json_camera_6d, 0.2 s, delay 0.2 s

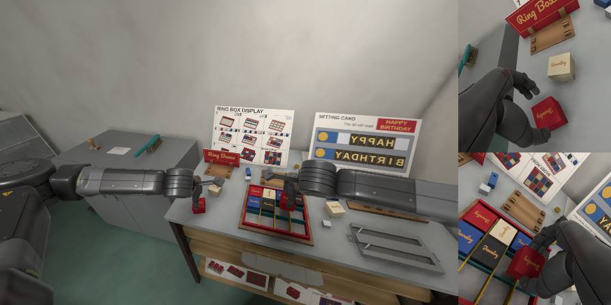R 207 157 532, 2 82 57, 25 -56 79, 44, tips 15 17 124, 23 76 125, 6 75 125, -10 42 57, -22 42 52. L -121 176 585, 1 82 58, 11 57 -81, 56, tips 14 -11 125, 24 -82 126, 6 -82 126, -10 -40 66, -21 -39 59. Base. Head 15 31. Camera 543, -2 -82 -58
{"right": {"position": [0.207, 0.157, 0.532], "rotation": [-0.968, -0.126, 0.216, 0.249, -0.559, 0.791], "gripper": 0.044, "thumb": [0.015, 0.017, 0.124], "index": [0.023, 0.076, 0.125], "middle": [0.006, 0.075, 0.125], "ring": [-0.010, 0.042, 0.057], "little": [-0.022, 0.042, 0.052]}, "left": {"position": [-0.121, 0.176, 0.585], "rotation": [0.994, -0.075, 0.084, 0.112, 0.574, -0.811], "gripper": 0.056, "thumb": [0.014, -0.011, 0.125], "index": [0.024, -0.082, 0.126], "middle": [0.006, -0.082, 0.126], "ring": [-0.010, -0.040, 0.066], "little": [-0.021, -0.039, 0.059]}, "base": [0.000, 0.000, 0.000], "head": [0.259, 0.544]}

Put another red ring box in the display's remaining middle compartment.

{"right": {"position": [0.201, 0.167, 0.546], "rotation": [-0.968, -0.129, 0.215, 0.250, -0.563, 0.788], "gripper": 0.029, "thumb": [0.016, 0.026, 0.123], "index": [0.023, 0.071, 0.125], "middle": [0.006, 0.071, 0.124], "ring": [-0.010, 0.042, 0.056], "little": [-0.022, 0.042, 0.051]}, "left": {"position": [-0.121, 0.176, 0.585], "rotation": [0.994, -0.075, 0.084, 0.112, 0.574, -0.811], "gripper": 0.056, "thumb": [0.014, -0.011, 0.125], "index": [0.024, -0.082, 0.126], "middle": [0.006, -0.083, 0.126], "ring": [-0.010, -0.040, 0.066], "little": [-0.021, -0.039, 0.059]}, "base": [0.000, 0.000, 0.000], "head": [0.258, 0.544]}
